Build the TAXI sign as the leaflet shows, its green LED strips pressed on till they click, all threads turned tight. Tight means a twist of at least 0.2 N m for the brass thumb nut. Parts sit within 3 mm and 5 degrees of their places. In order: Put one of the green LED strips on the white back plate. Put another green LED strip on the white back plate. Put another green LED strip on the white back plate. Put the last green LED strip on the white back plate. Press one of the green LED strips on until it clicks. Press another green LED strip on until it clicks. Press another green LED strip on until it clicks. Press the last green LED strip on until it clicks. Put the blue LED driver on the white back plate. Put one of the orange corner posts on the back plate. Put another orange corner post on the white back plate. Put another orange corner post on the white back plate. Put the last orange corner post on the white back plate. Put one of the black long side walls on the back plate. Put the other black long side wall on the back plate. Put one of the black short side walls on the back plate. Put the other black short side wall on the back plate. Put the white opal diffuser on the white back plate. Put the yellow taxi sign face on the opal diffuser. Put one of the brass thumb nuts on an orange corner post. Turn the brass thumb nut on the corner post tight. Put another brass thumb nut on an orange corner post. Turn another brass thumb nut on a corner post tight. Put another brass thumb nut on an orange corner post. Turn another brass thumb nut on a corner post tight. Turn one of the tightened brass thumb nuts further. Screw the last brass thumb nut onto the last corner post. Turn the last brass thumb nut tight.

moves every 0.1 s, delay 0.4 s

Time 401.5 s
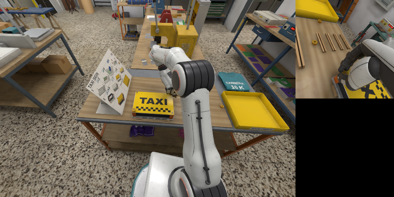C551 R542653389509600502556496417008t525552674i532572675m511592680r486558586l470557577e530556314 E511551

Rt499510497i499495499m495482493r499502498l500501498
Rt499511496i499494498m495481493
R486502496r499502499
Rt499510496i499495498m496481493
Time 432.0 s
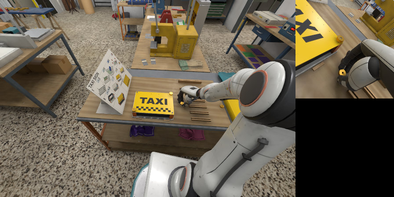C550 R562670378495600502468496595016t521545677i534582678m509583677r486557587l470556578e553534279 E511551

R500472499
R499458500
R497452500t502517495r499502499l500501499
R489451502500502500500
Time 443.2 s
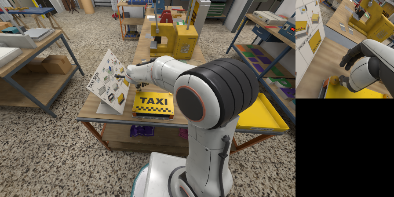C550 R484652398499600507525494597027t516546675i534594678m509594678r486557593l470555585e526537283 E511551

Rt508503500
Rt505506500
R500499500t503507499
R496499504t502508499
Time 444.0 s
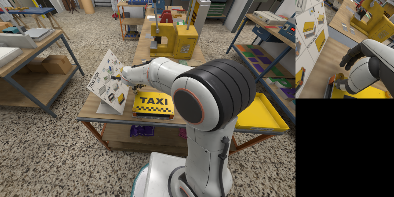C550 R480652396499600506525494597042t523531678i534594678m509594678r486557593l470555585e524537282 E511551

R509498511t496510498
R512499506t494506499
R515499502t492503499
R515498497t492500499
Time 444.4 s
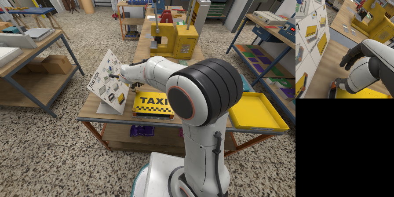C550 R477652400499600506525494597037t527536677i534594678m509594678r486557593l470555585e522539286 E511551

R512499492t495497500
R507499489t500494501
R504500487t501492502
R498499486t502490502
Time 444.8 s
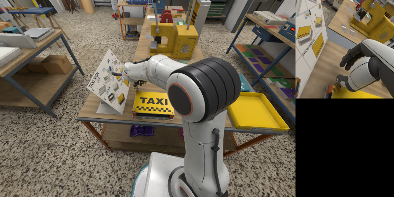C551 R481652403499600506525494597027t523546676i534594678m509594678r486557593l470555585e524539287 E511551

R493499487t503489502
R488500490t504487503
R485501494t507487503
R485502501t510491503
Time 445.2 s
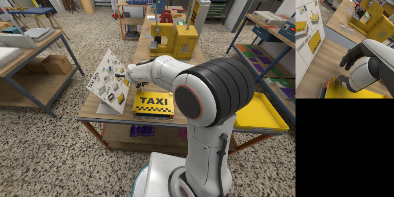C551 R484652400499600507525494597026t519547675i534594678m509594678r486557593l470555585e526537284 E511551

R488502507t511498501
R493500510t508504500
R497499512t504507499
R503499512t500508499
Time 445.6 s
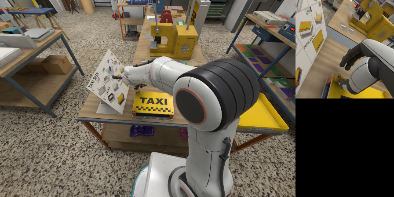C550 R480652396499600507524494597039t515534677i534594678m509594678r486557593l470555585e525537282 E511551

R508499510t498509499
R512498506t496508499
R514499502t494506499
R515499497t490505499
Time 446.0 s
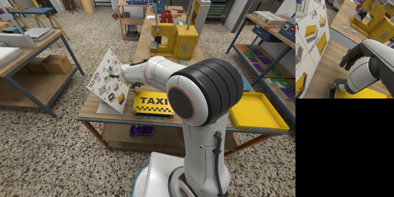C550 R477652400499600506525494597042t527531678i534594678m509594678r486557593l470555585e522539286 E511551

R514499491t488501499
R509499487t490497500
R504500485t492493501
R500501484t495490501
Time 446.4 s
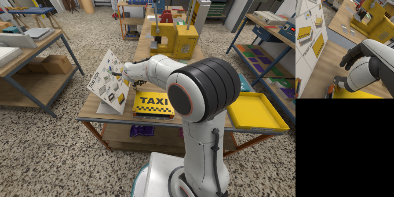C551 R480652403499600507525494597032t531541677i534594678m509594678r486557593l470555585e523539287 E511551

R495501484t499490502
R489500485t502489502
R484500486500500499500t504491502
R487503491498500496500t506495501
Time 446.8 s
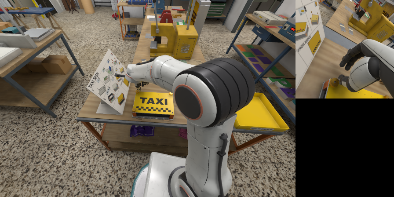C550 R484652399498600507525494597026t518547675i534594678m509594678r486557593l470555585e526537284 E511551

R494506496496500494500t504501500
R499504499497500496500t503504500
hold
Rt503505500
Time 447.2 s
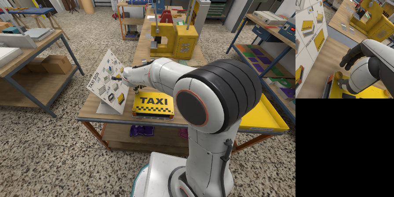C550 R480652394499600507525493597038t517536677i534594678m509594678r486557593l470555585e525536281 E511551

hold
Rt502506500i500497500m500497500
R501501499t501507500i500495500m500495500
R501500498i500494500m500495500
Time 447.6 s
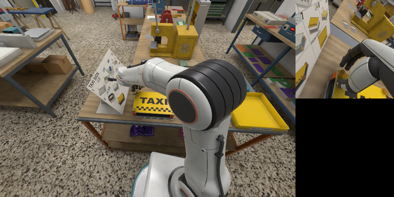C550 R478653393505600503524496597037t519536677i534594678m509594678r486557593l470555585e522538283 E511551

Rt501507500i500494500m500495500
R502500499t501506500i500494500m500495500
Rt500506499i500494500m500495500
Rt500501499i500494500m500499500
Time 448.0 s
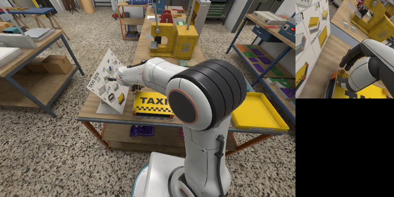C550 R478653393505600503524496597030t521540677i534592678m509591678r486557593l470555585e522538283 E511551

Rt500507498i500498499m500498499
R501500499501502500500t501516496i499495498m499494498r500500497l501501497
R501500499501513500500t502524493i498492496m499491496r500500496l501501496
R501500500501526501500t503525492i498489496m499489495r500500496
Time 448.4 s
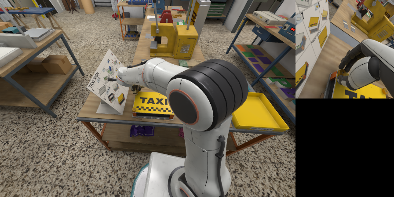C550 R478653392505600503524496597019t521545678i534584679m509586678r486557593l470555585e523538283 E511551

R501500500502537501500r500500496l501501496
R502499500502545501500t503524492r500500496
R501499500502547502500r500501496l500501497
R502500500502548502500i497489496r500501496l500500497
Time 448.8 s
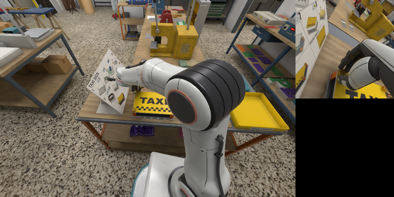C550 R478653392505600503533495594016t521547677i534583678m508585678r486557591l470556582e521538284 E511551

R502499500501548501500r499501496l500501497
R502499500501548501500
R502500500501548502500r499501497l500501497
R502499499502547502500
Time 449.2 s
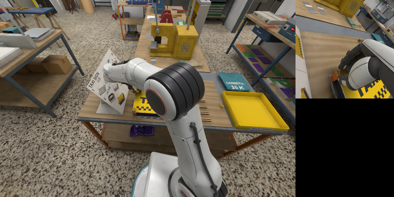C550 R479653392504600504582494557015t521547677i534583678m508585677r486558586l470557578e511546293 E511551

R502499499501540502500
R502500499501532502500r500502499l500501499
R502499499500519501500
hold
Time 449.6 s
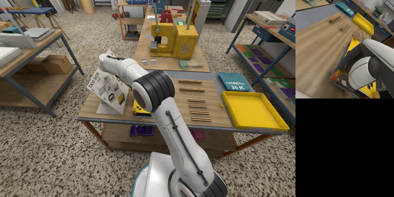C551 R479653392504600504599496488015t521547677i534583678m508584677r486558582l469559574e502563308 E511551

hold
hold
Rt502512496i499494498m500495498
Rt500501500i500500501m500499500
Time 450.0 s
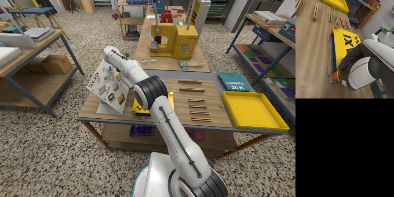C551 R478653392505600504583498444015t521547677i534583678m508584677r486560580l469560573e501575318 E511551

Rt500499500i500501500m500501500
Rt500499500i500502500m500502500
Rt500499500i500502500m500502500
Rt500498500i500503500m500503500
Rt501496499i500506499m500505500r500499502l501497503
Rr500497509l500498504
Rt501499500i500504500l501497508
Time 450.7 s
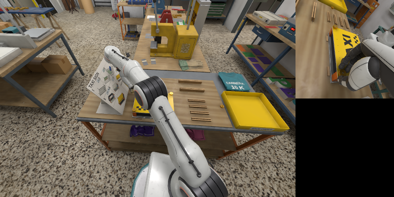C551 R479653392505600503583498444020t520544677i534585678m508586677r486560580l469560573e501576318 E511551

Rm501501501r500499504l501499505
Rr500500503
Rr500500503l500500502
Rl500500502
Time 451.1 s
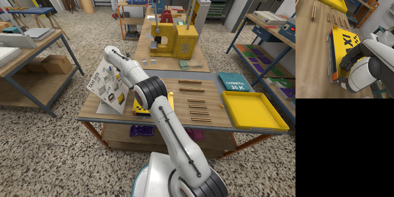C551 R479653392505600503583498444029t521541676i534591677m508591677r486558586l469557576e501576318 E511551

Rr500500503l500500502
Rr500500503l501500502
R501499498500493500500
R501499498500481500500l501499502
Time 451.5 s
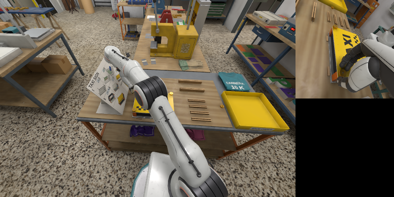C551 R479653392505600503583498444030t521541677i534592678m509592678r486557590l469556581e501576318 E511551

R500499498499470499500
R500498498499461498500
R500498499499456498500
R500498498499455498500
R500498498499455498500
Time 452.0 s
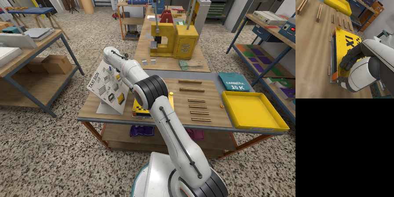C551 R479653392504600503589498455029t521541677i534592678m509591678r486557594l470556584e501572315 E511551

R500497498499455498500
R501497499499455498500
R501498498499455498500
R501498498499458499500
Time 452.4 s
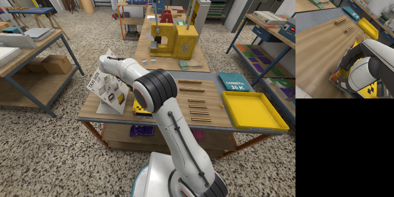C550 R479654392505600503598495517029t521541677i534592678m509592678r486557594l470555585e504556303 E511551

R501498498499464499500
R502498498500475500500t496502499i500495500m500494499
R503499498501489500500
R503499498t493501500i500495500m500495500
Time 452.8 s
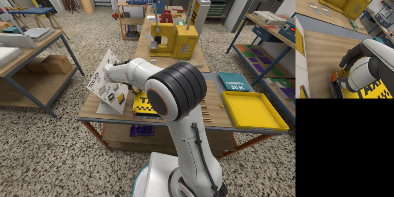C550 R479654393506600503565494576030t522541677i534592678m509592678r486557594l470555585e514543290 E511551

R503499498500500500500t493500500i500495500m500501500
Ri500495500
Ri500495500
Ri500495500
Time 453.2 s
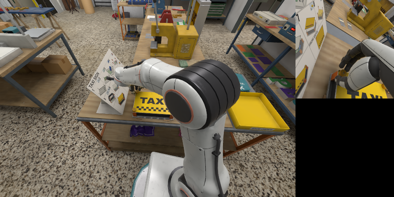C550 R478653392505600504532495595026t529541677i534588678m509588678r486557594l470555585e521538284 E511551

Rt493502500i499499500m500499500
R504499498500506500500t493508498i499498499m500496499r500500499l500501499
R504499498500516500500t494516495i498494497m499493497r500500496l501501497
R503499499500526500500t496525492i498489495m499489495r500500496l501501496
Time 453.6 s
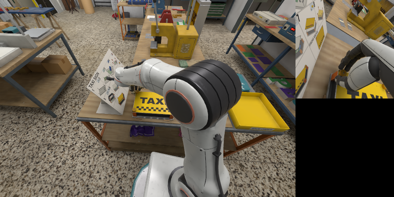C550 R478653392505600504532495594024t529541677i534583678m509589678r486557594l470555585e521538283 E511551

R503500499501533500500i497488495r500500496l501501496
R503499498501537501500t502520494i497488496m500489496r500500496l501501496
R504499498501538501500r500500496l500501497
R504499497501540501500r500501496l500500497
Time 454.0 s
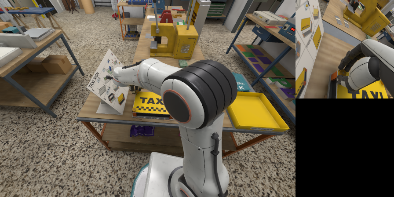C550 R478653392504600504543495590017t523547676i534582678m509587677r486557592l470556583e519539285 E511551

R503500496501540501500r500501496l500501497
R503500496500539501500
R503501496500538501500t504521493r499501496l500501497
R503501495500539501500
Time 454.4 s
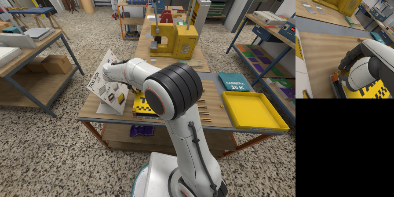C551 R478653393504600504582494557014t522548675i534580677m509587677r486557587l470557578e511547293 E511551

R502501495500540502500t507521493i498492497m499489495r499501497l500501498
R501503494500537502500
R500507496500531501500t500512496i499495498m499492497r500502499
R500507495499522501500t501512496i499495498m499491497
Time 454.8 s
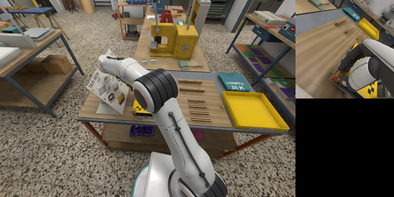C551 R478653393504600505600496502014t520547676i534579677m509587677r486558582l470558575e503559305 E511551

Rt503513496
R499506495498503501500i498495499m499490496
hold
hold
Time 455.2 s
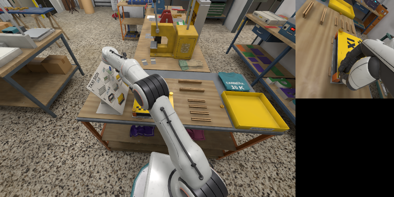C551 R479652393505600505587498451002t521556673i533573675m509585677r486559580l469559573e501572316 E511551

Rt503510497i499498499m500492497r500501500
Rt503500500i500507501m500498499r500498503l501498505
Rt502489503i502516502m501505501r500497509l502496507
Rt501485503i502518502m500507501r500497512l501498506
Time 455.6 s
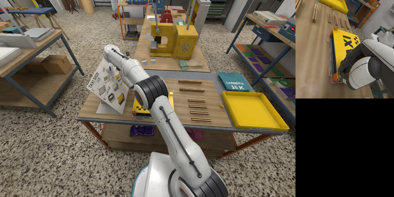C551 R479651393505600505583499445000t520556673i532572676m508584677r486560580l469559573e501575318 E511551

Rt500482504i501518503m500507501l500499503
Rt498480504i500507501r500501504l500500502
Rt497478505i499501500m500501500r500500502l500500502
Rt497476505l500500502
Rt497473506l500500503
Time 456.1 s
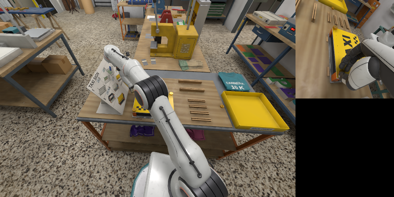C550 R478652392504600504583499444013t524555673i534589678m509590678r486557591l470556580e501575318 E511551

Rt497477504i500499500
Rt500504500l501500502
Rt501512498
Rt501512498
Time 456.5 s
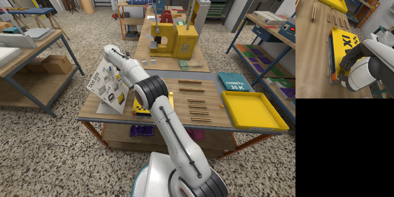C550 R478652392504600504583499444033t521538677i533592678m509592678r486557594l469556582e501574318 E511551

R501499498500495500500
R501500499500485499500
R501499499499475499500t500501500
R500499498499466499500t500501500
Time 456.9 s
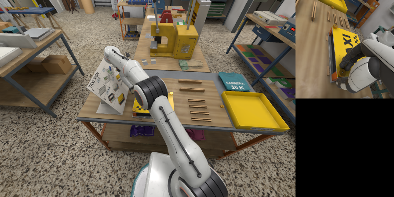C551 R478653392504600503583498444033t521537677i533591678m509592678r486557594l470556585e501575318 E511551

R501499498499463498500
R500499498499463498500
R500499499499465498500
R500499498500470499500
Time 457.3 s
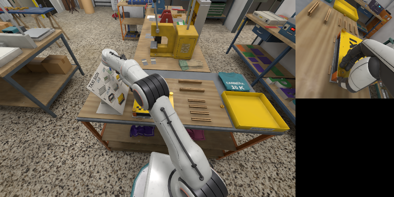C551 R479654392504600503595497470030t521540677i533591678m509592678r486557594l470556585e501570314 E511551

R501499498500479499500t500505500i500495500m500496500
hold
R500499500501498500500t500505500i500495500m500495500
Rt500500499i500495500m500495500
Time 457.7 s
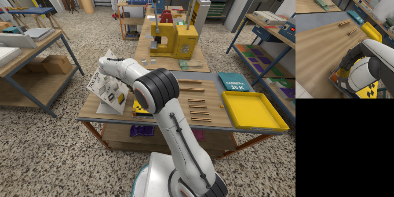C550 R479654392505600503597495523029t521541677i533591678m509591678r486557594l470556585e504556303 E511551

R501499499500500500500i500499500
Rt500501500i500499500m501500500
Rt501511498i499495498m500498498r500501498l500500499
Rt502520495i498490497m500494497r500500496l500500496
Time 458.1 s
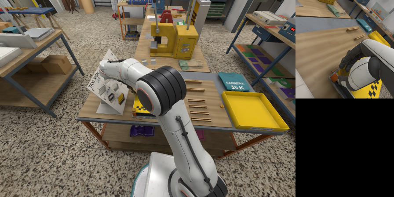C550 R479654392505600503593494536021t521545677i534587678m509587678r486557594l470556585e506552298 E511551

Rt502522493i498489496m499491496r500500496l501500496
Ri498488496r500500496l501501496
R502499499500505500500t502521493m499491496r500500496l501501496
R502499499501512501500t502522493i498487496m500491496r500500496
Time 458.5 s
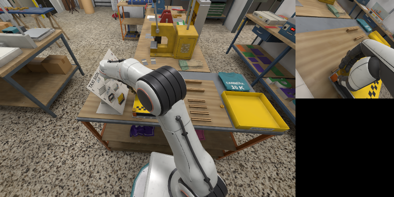C550 R479654392505600503593494536018t521546676i534585678m509585677r486557593l470556584e506552298 E511551

R502499499501520501500t503524492m500491496r500501496l500501497
R502499498501526501500r499501496l500501497
R501499498501528501500r499501496l500501497
R502499498501529502500
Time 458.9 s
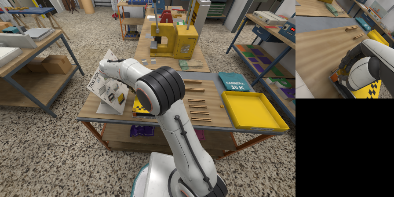C550 R479654392505600503595494531016t521547676i534585678m508584677r486557587l470557578e506553299 E511551

R502499498501530502500t508524492r500502498l500501498
R502499498500530501500
R502499498500527501500
R502499499501523502500t513524492m500493497r499502498l500500499
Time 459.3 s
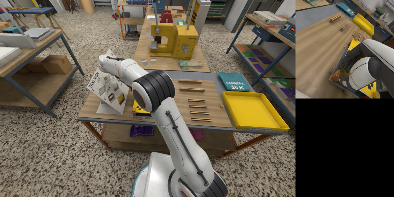C551 R479654392505600504600495493014t517548676i535583678m509583677r486558582l469558574e503560306 E511551

R502499500501516502500i497487495m500495498
R502500500500508501500
Rt516523493
hold
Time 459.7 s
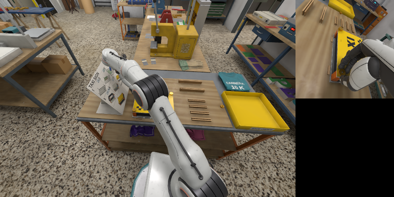C551 R479654391505600504588497453012t514549675i535583678m509580675r486559581l469559573e501571315 E511551

Rt518523492
Rt509512497i498494498m500498499
Rt499500500i500499500m500499500
Rt500499500i500501500m500501500
